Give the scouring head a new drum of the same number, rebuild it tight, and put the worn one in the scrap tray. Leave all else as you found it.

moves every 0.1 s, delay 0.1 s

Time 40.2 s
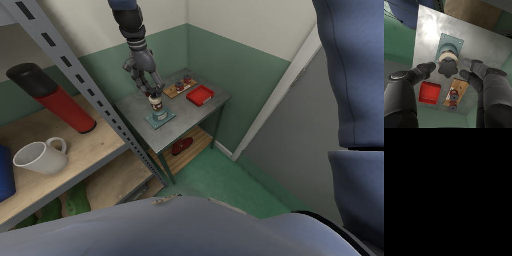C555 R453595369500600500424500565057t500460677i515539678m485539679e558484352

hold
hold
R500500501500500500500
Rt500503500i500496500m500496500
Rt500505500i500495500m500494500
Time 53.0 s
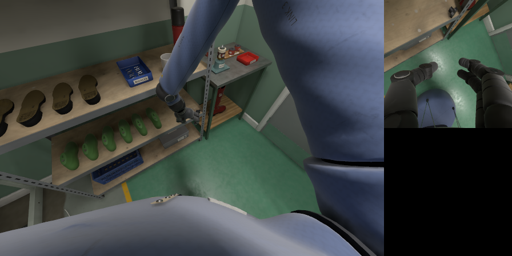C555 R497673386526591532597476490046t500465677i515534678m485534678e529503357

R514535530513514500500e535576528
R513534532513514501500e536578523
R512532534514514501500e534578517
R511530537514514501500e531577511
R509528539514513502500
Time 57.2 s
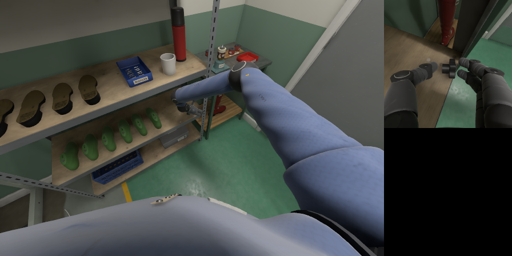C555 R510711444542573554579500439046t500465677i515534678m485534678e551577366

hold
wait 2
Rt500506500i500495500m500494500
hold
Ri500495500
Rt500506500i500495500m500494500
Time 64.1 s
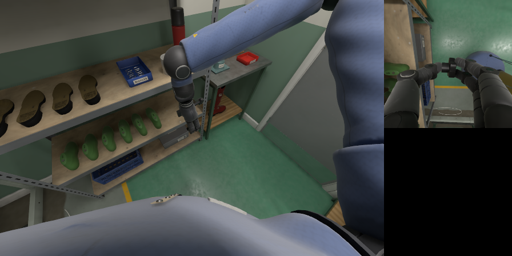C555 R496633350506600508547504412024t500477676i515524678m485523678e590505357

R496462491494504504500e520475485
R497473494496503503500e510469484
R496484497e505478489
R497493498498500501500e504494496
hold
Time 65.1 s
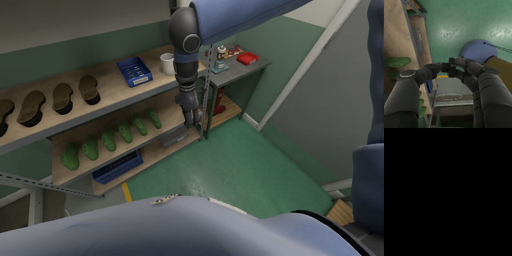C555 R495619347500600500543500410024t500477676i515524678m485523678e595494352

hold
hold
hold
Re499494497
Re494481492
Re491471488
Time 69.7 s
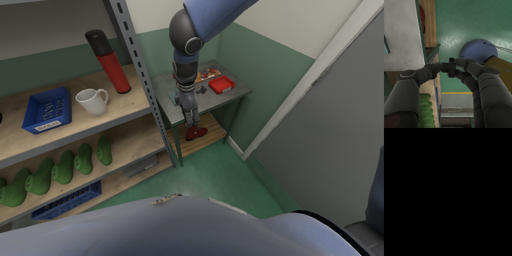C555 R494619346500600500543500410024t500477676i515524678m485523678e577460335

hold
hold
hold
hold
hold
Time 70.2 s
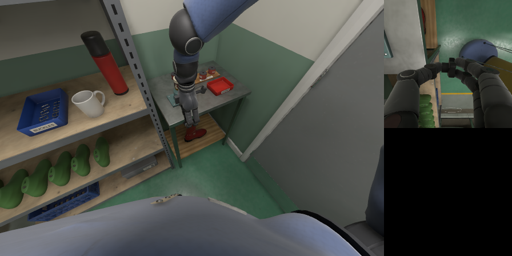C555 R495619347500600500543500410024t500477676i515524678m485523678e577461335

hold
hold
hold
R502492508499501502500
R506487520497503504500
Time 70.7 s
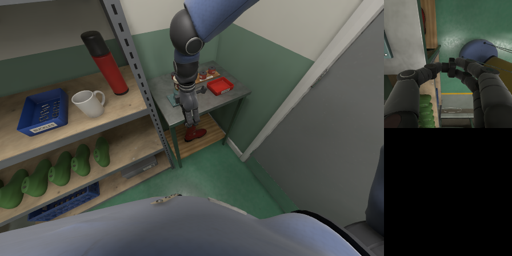C555 R495619347500600499543500410024t500477676i515524678m485523678e579461334

R512488535495504506500t500510497m500492498e539512500
R515495547494505508500t500509497m500493498e541520505
R517501553493506509500e540526508
R517505554493506509500e535529511
R517508553493506509500e536541516
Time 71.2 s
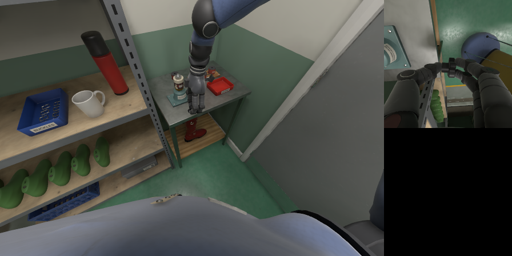C555 R502616369486598489535495407024t500477676i515524678m485523678e598470337

R517510553493506508500e536550519
R517514551493505508500t500510497m500492498e527548518
R516517550493505508500t500512496i500489496m500491497e515542517
R515521548493506508500t500513495i500488496m500490496e508540517
R513526545493506508500t500514495m500489496
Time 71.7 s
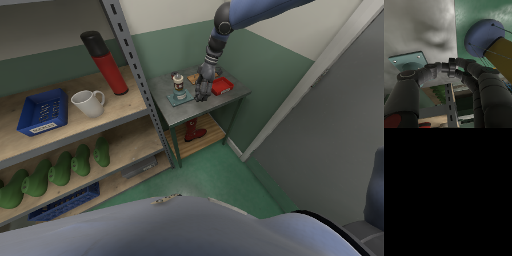C555 R510623396470593477528486405024t500477676i515524678m485523678e609493345

R510528532494504506500
R506527518496503504500m500490497
R501521506498502502500
R499515500500501501500t500512496i500489496m500491497e504521506
R498507499t500511497i500490497m500492498
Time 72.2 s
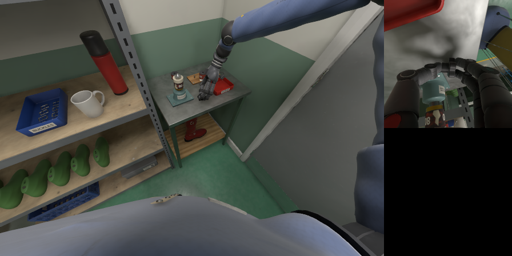C555 R514636408461587471523479405024t500477676i515524678m485523678e610508351

Rt500509497i500491497m500493498
Rt500511496i500490497m500492498
Rt500512496i500489497m500491498
Rt500510497i500491497m500493498
Rt500503499i500497499m500497499
Rt500499500i500501500m500501500
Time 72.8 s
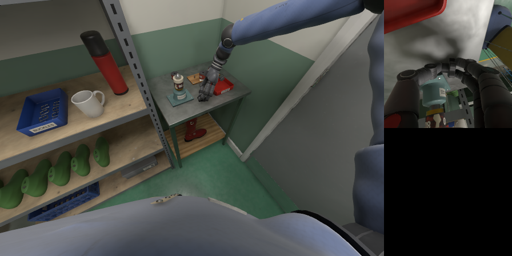C555 R514637408461587471523479405025t500477676i515525678m485523678e611509352

Rt500497500i500502500m500502500
Rt500496500i500503500m500503500
Rt500495500i500504500m500504500
Rt500484501i500513500m500513500
Rt500472500i500519500m500519500
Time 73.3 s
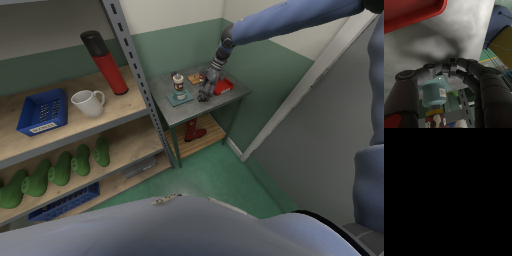C555 R514637408461587471523479405034t500474676i515530678m485529678e611509351

Rt500468500m500518500
Rt500470499m500511500
Rt500477499
Rt500482500
Rt500487501
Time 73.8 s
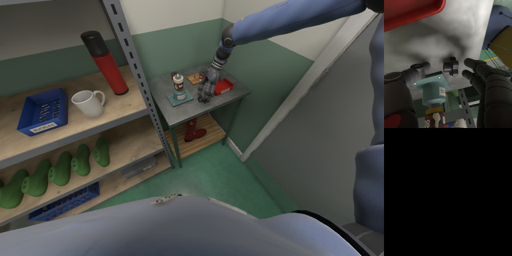C555 R514637409460588473524481405077t500446674i515546678m485546678e611508351

hold
Rt500492502
R499503499t500494502
Rt500495502
R499502499t500496502
R499499498t500497502
R499488498t500498502
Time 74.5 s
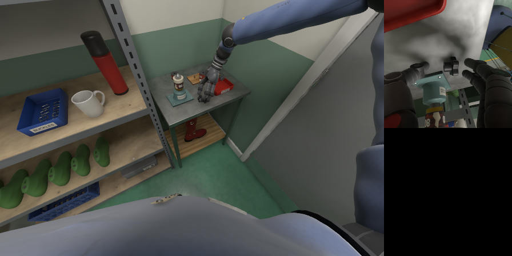C555 R514636409460588473523481405078t500446677i515546678m485546678e612508351

R499476498498499499500t500500501
R498468499502495500500t500505500
R497469498506490500500t500507499
R496471499509486500500t500506499
R494474499509484499500t500504499e485476496
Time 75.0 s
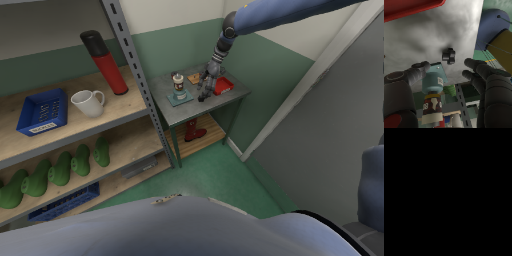C555 R513624408463589474532486406075t500449677i515546678m485546678e610497347

R492476499509483499500e486483498
R491476500509482499500
R491477500509483499500
R488476500509483499500
R486477499509483499500
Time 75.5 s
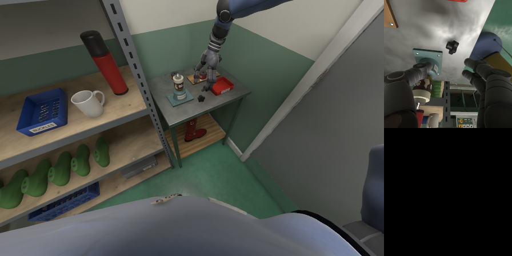C555 R510612408471593479559500420072t500452677i515546678m485546678e601484344

R485479500508483498500
R485480500508483498500
R484481500507483498500e480488499
R483482500507483498500e480491500
R482482501507482498500e474487498
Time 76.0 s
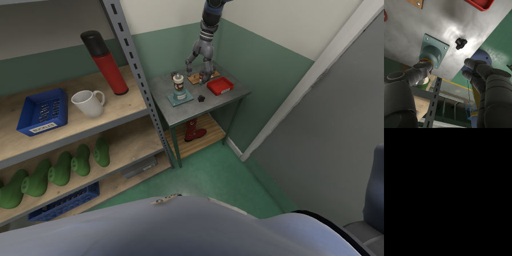C555 R503602409479597485581509443072t500452677i515546678m485546678e590474342

R480482500507482497500e469482496
R480483500507482497500e467482495
R479485500506482497500
R479486500506482497500
R478487501505482496500
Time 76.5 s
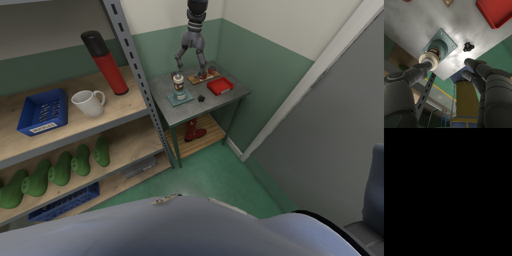C555 R493594410488599491596509474072t500452677i515546678m485546678e574464338

R478488501505482496500
R476490501505483496500
R476492500505483496500
R478498500504483496500e469499500
R482504500503484496500e478507506
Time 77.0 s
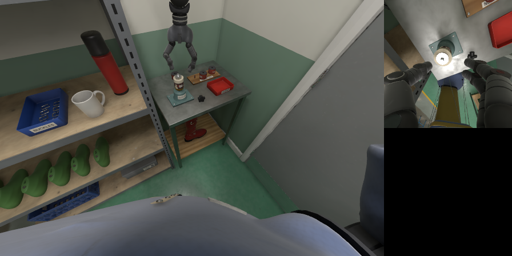C555 R482590410497600498600503506072t500452677i515546678m485546678e556458334

R490506500502490498500
R496505500501496499500
R499502499
R499501498
hold
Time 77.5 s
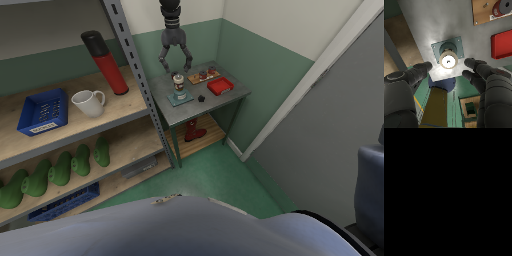C555 R479592411500600500598500519072t500452677i515546678m485546678e553460335

hold
hold
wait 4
R500507500t500505500i500495500m500495500
R500516500
R500524499t500505500m500495500
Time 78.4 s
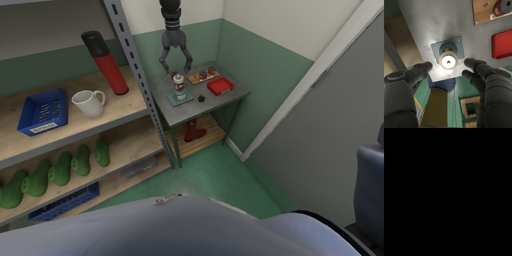C555 R479596411500600499598500519066t500455677i515544678m485543678e553462337

R499524499t500505500i500495500m500495500e504520516
R499520499t500505500i500495500m500495500e507521516
R499515499t500505500m500495500e507519514
R500508499t500505500i500495500m500495500
Rt500505500i500495500m500495500
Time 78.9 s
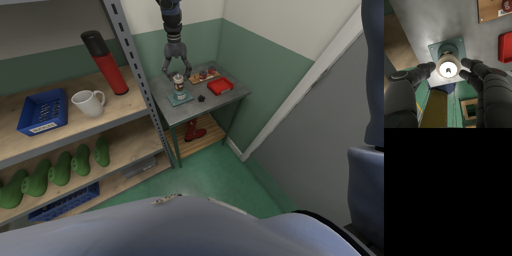C555 R479605411500600500598500518053t500461677i515538678m485537678e555469342

Rt500505500i500495500m500495500
Rt500500499i500495500m500500499
Rt500501500i500500501m500499500
Rt500507498i500497499m500495499
Rt500513497i500493498m500490498
Rt500517496i500489497m500487497
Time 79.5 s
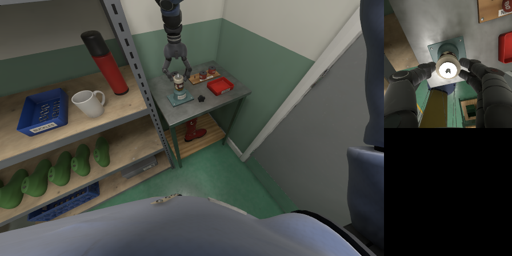C555 R479605411500600500598500519049t500464677i515534678m485535678e555469343

R499497499
R499488499i500489497m500487497
R499478499
R499471499
R499471500
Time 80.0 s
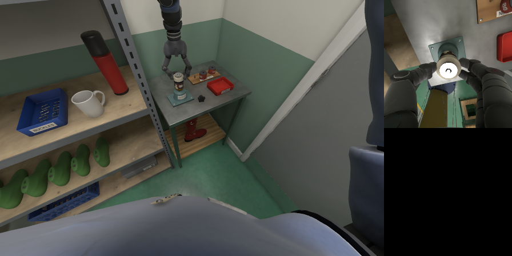C555 R479600411500600500598500518046t500465676i515533678m485535678e556465340

R502472503500503500500
R507477507500507500500
R517490515500510500500
R526507522500512500500
R529522526500514500500
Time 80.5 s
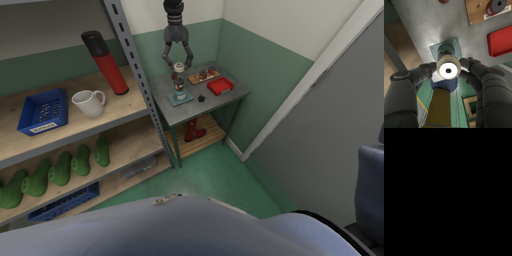C555 R485590416500600500600500508046t500465676i515533678m485535678e560465339

R528531526500515499500
R526538523500515499500e517541527
R523542520501515499500e520545527
R520546517501516500500e516543525
R516546513501515500500
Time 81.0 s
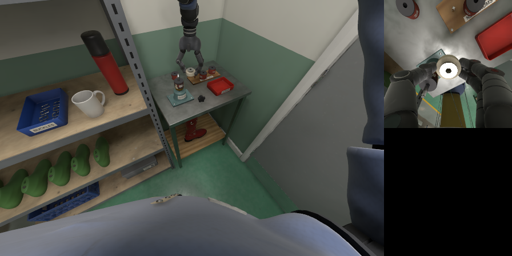C555 R499609429500600499598500481046t500465676i515533678m485535678e568483351

R511544509501514499500
R507541506501513499500
R503533503501510500500e507536515
R501523501501507500500e510533512
R500513499e506522508
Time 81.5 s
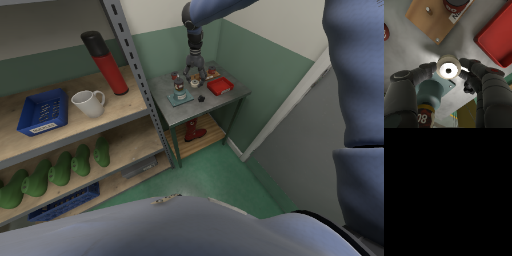C555 R503631433500600500591500459046t500465676i515533678m485535678e573500358

R499506499e500512505
R498501499
hold
hold
hold
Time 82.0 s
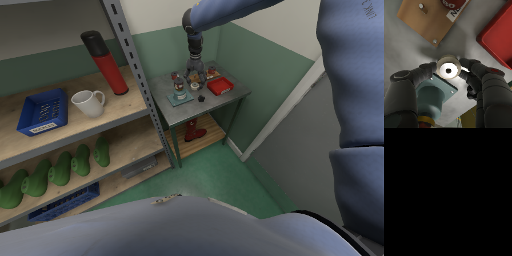C555 R503634433500600500591500458046t500465676i515533678m485535678e573502359

R499504499
R499509499
R499512499
R499510499
R499506498
hold
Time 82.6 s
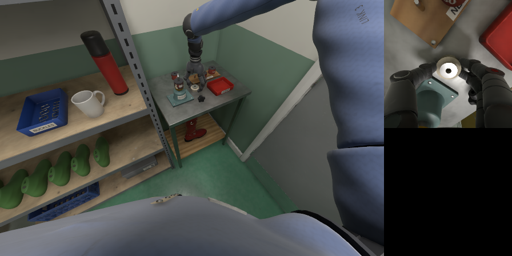C555 R503639433500600500591500458046t500465676i515533678m485535678e573505360

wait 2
Rt500507498i500495499m500493499
Rt500499500i500499500m500499500
R499499500500499500500t500498500i500502500m500502500
Rt500498500i500503500m500503500
R499498499500498500500t500497500i500504500m500504500
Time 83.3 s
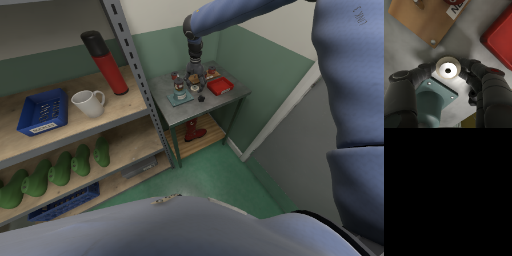C555 R503639433500600500591500458051t500463676i515535678m485536678e573505360

R499495499t500492500i500508500m500509500
R499485499t500489500i500510500m500510500
R498474498500499500500t500492500
R496462496500493500500m500504500
R493454494500488500500m500501500
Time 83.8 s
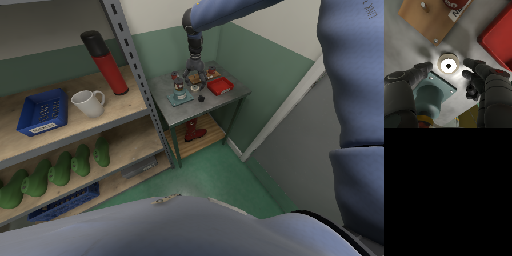C555 R503630432500600500593500464071t500453676i515545678m485546678e573499358

R487451489500485500500
R483452484500484499500
R479453481500484499500
R475456478499484500500e484469484
R473459476499484500500
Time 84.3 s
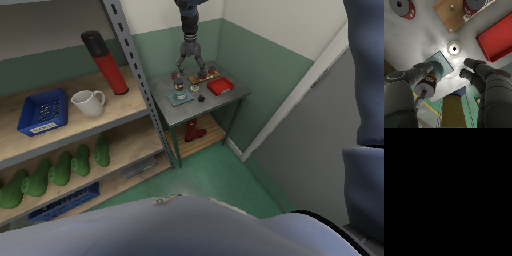C555 R494605424500600501600500491071t500452676i515546678m485547678e569480349

R472461475499485500500
R473467475499486500500
R474474477500487500500
R478486481500490500500
R485496487499493500500
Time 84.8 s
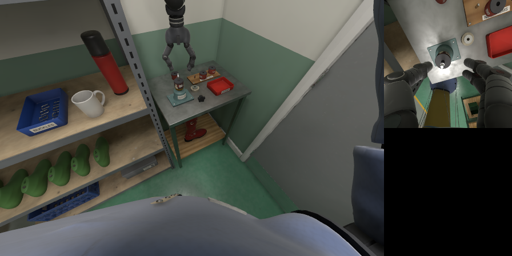C555 R481590413500600501599500515071t500452676i515546678m485547678e562468342

R492503493
R497503497
R499502499
hold
hold
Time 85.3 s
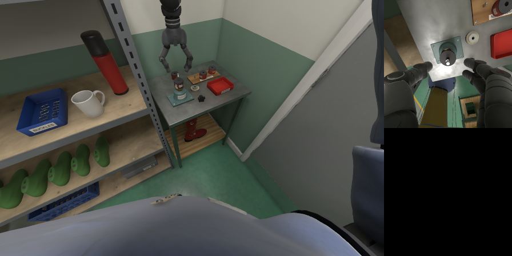C555 R480592411500600500598500518071t500452676i515546678m485547678e561469342

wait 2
R498512499t500505500i500495500m500495500
R498525499
R498534499t500505500m500495500
R498535500t500505500i500495500m500495500
R499532499t500505500i500495500m500495500
